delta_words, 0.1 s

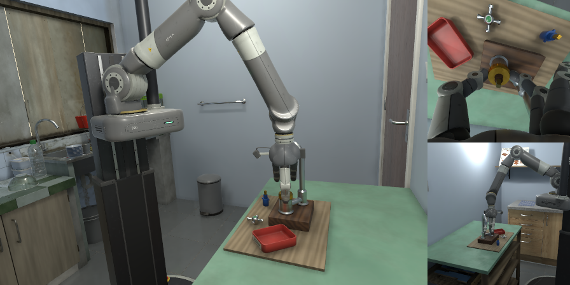R 216 358 842, 0 100 0, 25 0 97, 39, tips 0 -32 175, 30 118 162, 0 30 178, -30 121 159. Base. Camera 473, -1 20 98, 100 8 0

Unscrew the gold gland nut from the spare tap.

R down 1 ccw 5 close 16t500536483i500494505m500447470r500492506 B500500500
